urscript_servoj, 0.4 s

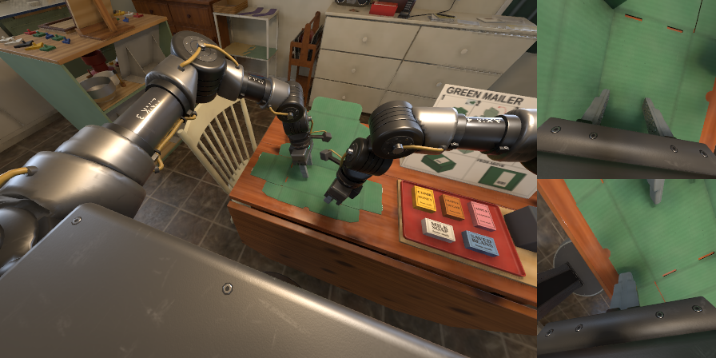R joints 96 15 -103 113 -69 0 114, 445 -59 818, -1 15 -99, 96 -29 -5, 0. L joints 96 11 -120 81 -42 17 75, 579 32 777, -1 -35 -94, -100 1 1, 56. Torso joints 632. Base. Head 20 55. Camera 119 23 1318, 54 20 -81, 34 -94 0
servoj([1.6773, 0.2619, -1.7912, 1.9652, -1.2069, 0.0084, 1.9937]) # right
rq_move(255) # right
servoj([1.6842, 0.1866, -2.0969, 1.4161, -0.7393, 0.2950, 1.3162]) # left
rq_move(126) # left
set_torso([0.632])
set_base([0.000, 0.000, 0.0000])
set_head([0.3509, 0.9520])

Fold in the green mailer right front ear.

servoj([1.6645, 0.0437, -1.9447, 1.9095, -1.1787, 0.0026, 1.8592]) # right
servoj([1.6481, 0.1725, -2.1122, 1.3846, -0.7223, 0.2800, 1.2992]) # left
set_torso([0.634])
set_base([0.000, 0.000, -0.0005])
